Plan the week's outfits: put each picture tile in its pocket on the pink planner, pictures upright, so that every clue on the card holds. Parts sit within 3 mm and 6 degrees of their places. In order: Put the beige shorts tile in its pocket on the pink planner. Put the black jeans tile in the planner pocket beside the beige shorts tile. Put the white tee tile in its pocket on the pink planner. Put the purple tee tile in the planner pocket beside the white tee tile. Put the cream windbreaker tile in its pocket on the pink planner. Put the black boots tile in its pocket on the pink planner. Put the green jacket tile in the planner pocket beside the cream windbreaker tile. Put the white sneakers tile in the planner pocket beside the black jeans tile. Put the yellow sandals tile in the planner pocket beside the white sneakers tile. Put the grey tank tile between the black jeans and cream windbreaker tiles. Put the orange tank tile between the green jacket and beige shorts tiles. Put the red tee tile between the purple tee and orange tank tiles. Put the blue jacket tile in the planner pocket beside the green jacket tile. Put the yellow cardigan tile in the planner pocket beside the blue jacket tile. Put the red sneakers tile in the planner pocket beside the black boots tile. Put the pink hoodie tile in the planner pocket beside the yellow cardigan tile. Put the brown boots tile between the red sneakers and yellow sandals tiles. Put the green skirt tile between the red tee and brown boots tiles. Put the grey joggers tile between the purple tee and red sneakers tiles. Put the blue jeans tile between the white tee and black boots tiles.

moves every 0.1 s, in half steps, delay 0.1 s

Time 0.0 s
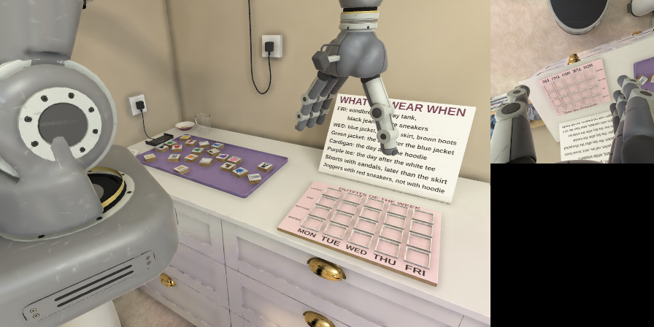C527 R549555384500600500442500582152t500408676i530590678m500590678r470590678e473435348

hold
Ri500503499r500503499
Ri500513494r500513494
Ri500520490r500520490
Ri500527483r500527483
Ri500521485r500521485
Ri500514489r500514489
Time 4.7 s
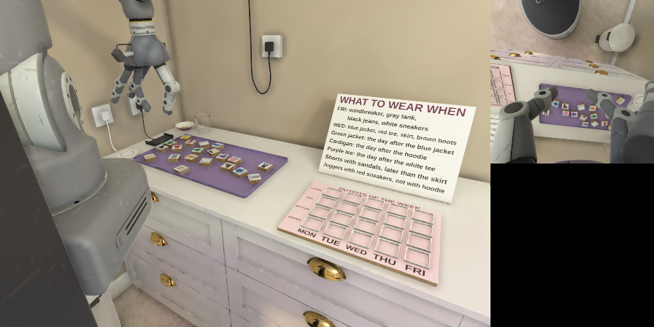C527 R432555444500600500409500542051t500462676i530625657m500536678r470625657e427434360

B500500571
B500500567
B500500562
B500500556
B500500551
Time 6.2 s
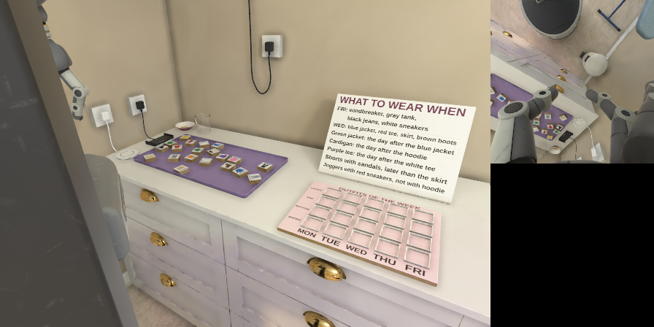C527 R380555436500600501400500502051t500462676i530625657m500536678r470625657e408433357

R499502506498502500500 B545500499
R500500502 B553500499
B559500499
B563500499
B564500499
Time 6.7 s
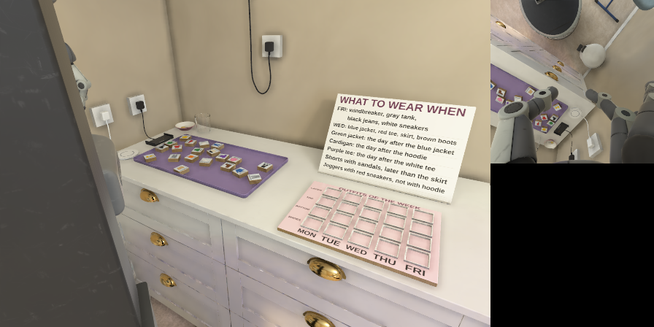C527 R368555464500600500400500504051t500462676i530625657m500536678r470625657e396434385

B561500500
B556500500
B548500500
B539500499
B528500499
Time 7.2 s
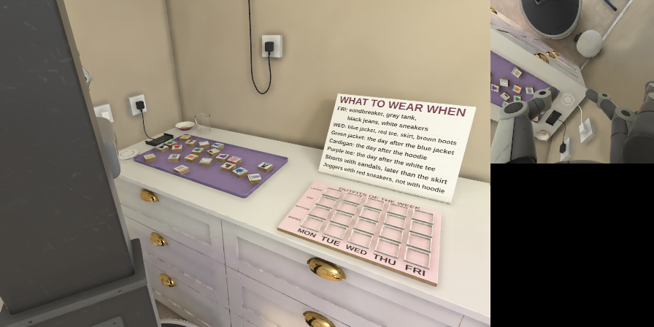C527 R356555492500600500400500504051t500462676i530625657m500536678r470625657e384434411

B516500500
B505500498
B500500490
B499500478
R502502502 B500500465
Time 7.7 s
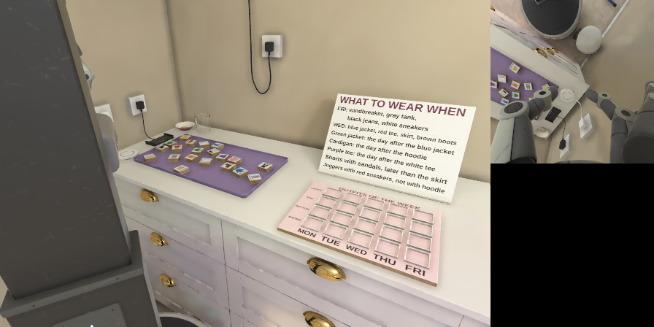C527 R359555495500600500400500507051t500462676i530625657m500536678r470625657e384434415

R503502503 B500500454
B500500445
B500500437
B500500430
R502500502 B500500426
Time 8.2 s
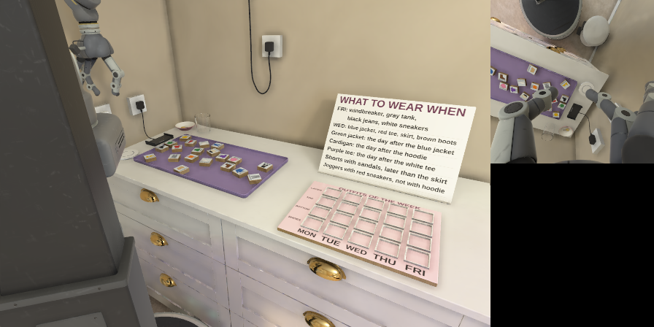C527 R386555503500600500404500528051t500462676i530625657m500536678r470625657e393434420

B500500424
B500500425
B500500427
B500500431
B500500438
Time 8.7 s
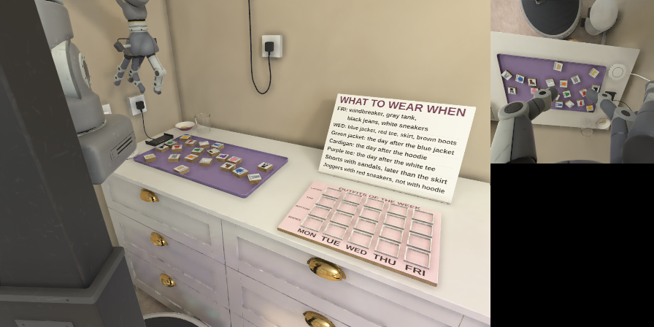C527 R426555504500600500417500556051t500462676i530625657m500536678r470625657e406434423

B500500446
R498500500 B500500455
B500500466
R498500500 B500500479
B500500491
